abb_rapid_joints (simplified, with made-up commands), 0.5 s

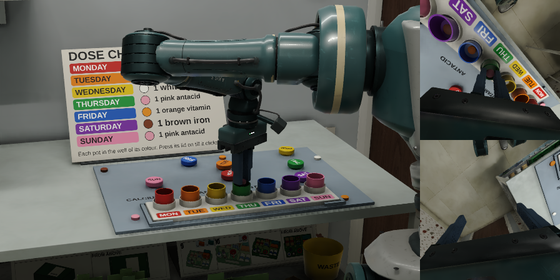R joints 95 40 -84 114 -83 96 -105, 396 -129 239, 0 0 -100, 0 100 0, 110. L joints 65 89 -89 126 -105 71 -89, 305 374 69, 1 0 -100, -79 61 -1, 17. Torso joints 414. Base. Camera -1117 333 641, 94 7 -32, 8 -100 1
T_ROB_R: MoveAbsJ [94.7,39.7,-84.3,114.3,-83.1,96.4,-104.9], v10, fine, tool0;
T_ROB_R: g_MoveTo 110.0;
T_ROB_L: MoveAbsJ [65.0,89.1,-88.7,126.0,-104.8,70.8,-88.6], v10, fine, tool0;
T_ROB_L: g_MoveTo 16.9;
Set_torso [413.6];
Set_base [0.0,0.0,0.0];

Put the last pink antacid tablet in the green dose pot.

T_ROB_L: MoveAbsJ [64.9,89.1,-88.7,125.9,-104.8,70.7,-88.6], v10, fine, tool0;
T_ROB_L: g_MoveTo 28.6;
Set_base [0.1,0.1,0.0];
